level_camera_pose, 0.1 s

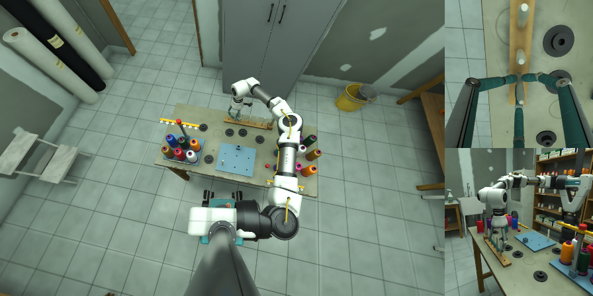R 92 978 613, 0 100 0, -63 0 -78, 9, tips 0 -9 200, 10 6 200, -10 6 200. Base. Camera 1035, 0 93 36, 100 0 0
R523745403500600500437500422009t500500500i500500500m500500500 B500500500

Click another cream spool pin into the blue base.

R523745403500600500437500422000t500506497i491494495m508494496
